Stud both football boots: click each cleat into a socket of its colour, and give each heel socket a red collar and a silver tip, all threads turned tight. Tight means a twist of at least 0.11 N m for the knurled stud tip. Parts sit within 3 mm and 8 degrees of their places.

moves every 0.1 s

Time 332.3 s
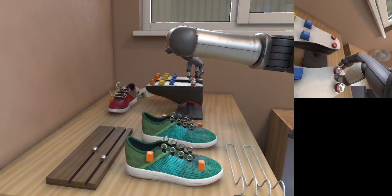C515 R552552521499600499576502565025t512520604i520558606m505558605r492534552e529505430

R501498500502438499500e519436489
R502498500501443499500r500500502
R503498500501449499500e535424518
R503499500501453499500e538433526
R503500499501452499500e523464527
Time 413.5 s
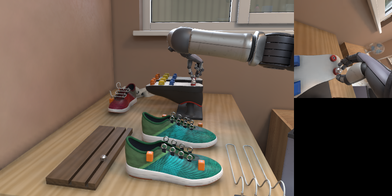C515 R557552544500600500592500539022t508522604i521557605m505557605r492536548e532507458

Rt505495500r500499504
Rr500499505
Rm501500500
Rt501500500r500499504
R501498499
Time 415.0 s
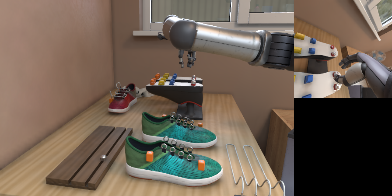C515 R542537521500600500582500557027t512519604i520559605m506559605r492534555e529502435

R453492429500481500500
R452495429500480500500
R452497428499480500500e519506434
R452499428499480500500e523510438
R452502428499480500500
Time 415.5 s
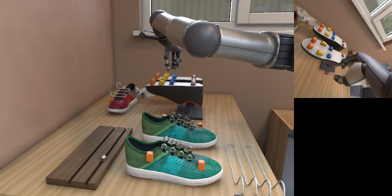C515 R523535492500600500562500578027t512519604i520559605m506559605r492534555e535505406

R452504429500481500500
R452506429500481500500
R453508429500481500500e526511463
R453511429499480500500e524512469
R453514429499480500500e520512476
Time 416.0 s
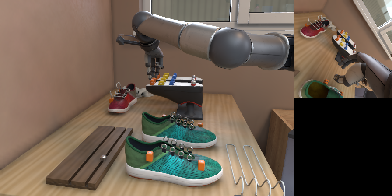C515 R503538462500600501539499592027t512519604i520559605m506559605r492534555e546509388

R453517430499480500500e519509480
R454519431499480500500e515509485
R454522432500480501500e511510489
R455527433500480501500e506514493
R456533434500480501500
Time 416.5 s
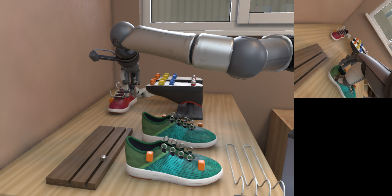C515 R484548434500600501511499599027t512519604i520559605m506559605r492534555e552513382

R459540438499481500500
R462547442499481500500
R468552451499482500500
R475554462499484501500e494527508
R484552475499487501500e495526507
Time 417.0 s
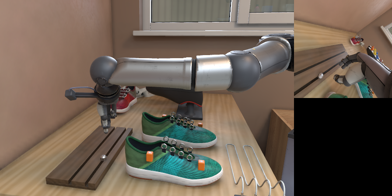C515 R471568412501600500486500599027t512519604i520559605m506559605r492534555e551521383

R491546486e497524507
R496534493500496501500
R499519497
R501507499500499500500
hold
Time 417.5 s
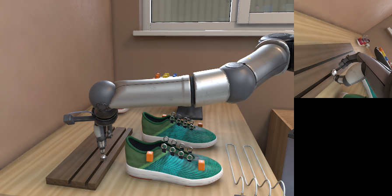C515 R469579409500600500480500598027t512519604i520559605m506559605r492534555e550528386

hold
hold
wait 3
R502498501
hold
hold
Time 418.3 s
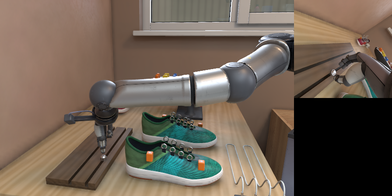C515 R469579410500600500480500598027t512519604i520559605m506559605r492534555e550528385

hold
R501506500
R502513499
R502517500
R502516500
R502513500
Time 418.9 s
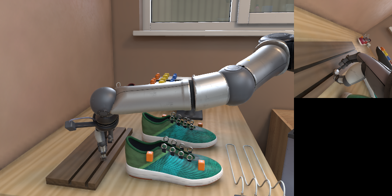C515 R469584410500600500480500598027t512519604i520559605m506559605r492534555e550530386

R501509500t501503500i500497500m500496500
R501505500i500496500
R501502500t501503500i500496500m500496500
Rt500503500i500496500m500496500
Rt500502500i500496500m500496500
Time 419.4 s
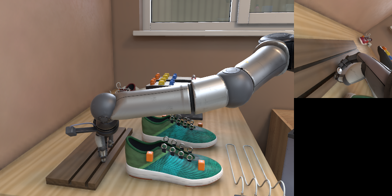C515 R469587410500600500480500598019t513523604i520554605m506554605r492534555e550531387

Rt500502500i500496500m500496500
Rt500503500i500496500m500495500
Rt500503501i500496500m500495500
Rt500498501i500495500m499500500
R501496499t500502500i499499500m499499500
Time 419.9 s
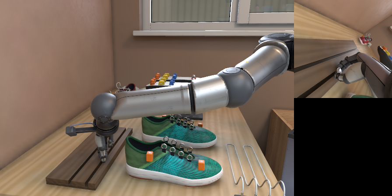C515 R469587410500600500480500598014t513523605i521549606m506549606r492534555e550531387

R502491500t500507498i499499499m500497498r500500499
R502483501t501510497i499498499m500496498r500500497
R503476502t501507498
R505470505500499501500t501507498i499497499r500500498
R507463509500498501500t500506498r500500498e510486488
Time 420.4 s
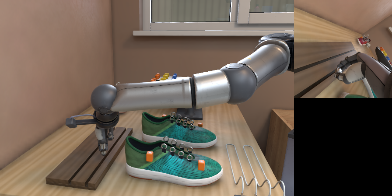C515 R470580410500600500480500598012t513525604i520550605m505549605r492534553e551528385

R512456517500496500500r500500498e514482485
R518449526500495500500r500500498e514478484
R526446536500494500500t500507499r500500498e516475483
R532446546500494500500t500509498i500496498m500496498r500500498e518474484
R537450554501494500500t500510497m500495498r500500498e515475487
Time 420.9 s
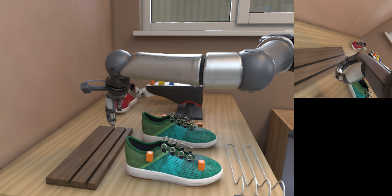C515 R476561422500600499473500596012t513525604i520550605m505549605r492534549e557519378

R540456559501493500500i499495498r500501498e511472492
R543462563501493500500e507472496
R545467564500493499500e501472501
R546471566501494499500
R546475567501493499500r499501499
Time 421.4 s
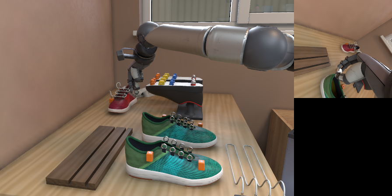C515 R492545447500600500464500593011t513525604i520550605m505549605r492535548e559507377

R546479568501493500500e487463519
R546481568500493500500e483460526
R547484568500493500500e480459534
R547486569501493499500e479456542
R547489569501493499500e480455550
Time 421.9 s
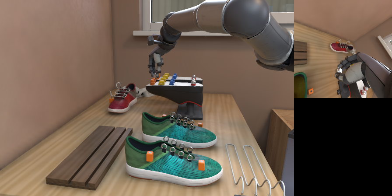C515 R510538476499600499455500589011t513525604i520550605m505549605r491536547e552490388

R547490569501493499500e482455559
R547492569501493500500e485457567
R548494569501493500500e488461573
R548497569501493500500e492467578
R548499569501493499500e497474582
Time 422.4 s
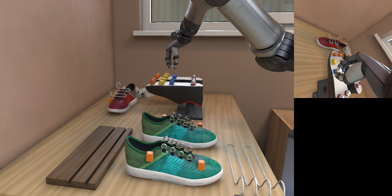C515 R528535505499600500446500584011t513525604i520550605m505549605r491536547e545473415

R547501569501493499500e502482584
R547503569500493500500e507490585
R547505569500493500500
R546508568501493500500
R543512564501494500500e512518576
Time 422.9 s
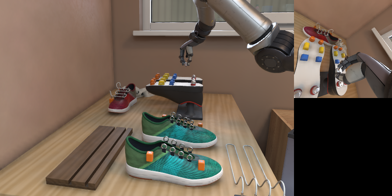C515 R547536535500600499438500579011t513525604i520550605m505549605r491536547e548468450

R538515556501495500500e503535567
R531518545501496499500e496545555
R523520533501497499500e494545542
R515518521e496534528
hold
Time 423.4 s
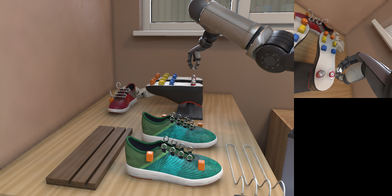C515 R559544554500600500434501575011t513525604i520550605m505549605r491536547e547483472

hold
R501500499i500496499
hold
hold
hold
